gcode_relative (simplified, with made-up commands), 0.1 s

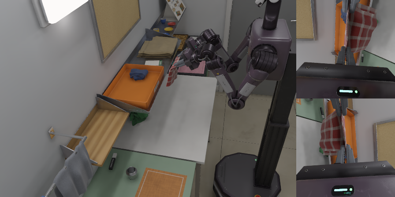R 530 76 569, 78 40 -48, 53 0 85, 4. L 529 179 567, 84 -14 -52, -53 0 -85, 3. Base. Camera 258 1483 1324, 27 -76 -59, -96 -28 -8

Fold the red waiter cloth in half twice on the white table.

T1 G91 G1 X-2.5 Y-4.8 Z-17.4 A0.0 B1.6 C0.0 S1.0
T2 G91 G1 X-1.6 Y-4.1 Z-16.6 A-0.5 B1.2 C0.0 S0.1
